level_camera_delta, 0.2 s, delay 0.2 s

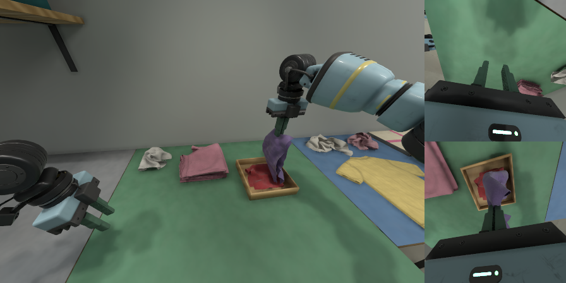R 242 263 441, 2 100 -1, 99 -2 14, 2. L -270 363 186, 28 96 8, -27 0 96, 30. Base. Head -6 34. Camera 503, 0 57 82, 100 0 0

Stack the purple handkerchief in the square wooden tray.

R468521495500500500499 L500500500
